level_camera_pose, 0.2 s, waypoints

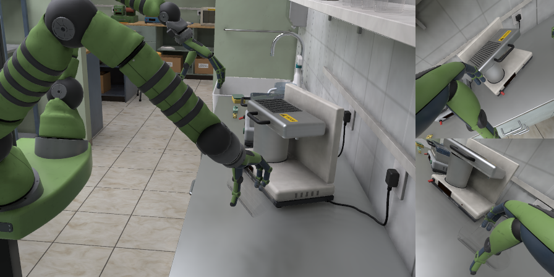R 117 513 1015, 10 97 21, 76 -22 61, 78, tips 15 -8 145, 23 86 144, 6 85 144. L -21 322 1451, 0 100 0, -100 0 9, 118, tips 15 27 141, 23 -110 144, 6 -110 144. Camera 1484, 1 34 94, 100 -3 0
R529628504510597521576478561078t500500500i500500500m500500500 L495580613500600500400500509118t500500500i500500500m500500500

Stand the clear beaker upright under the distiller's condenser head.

R535626507509592539584472547063t500513503i499489499m500491498
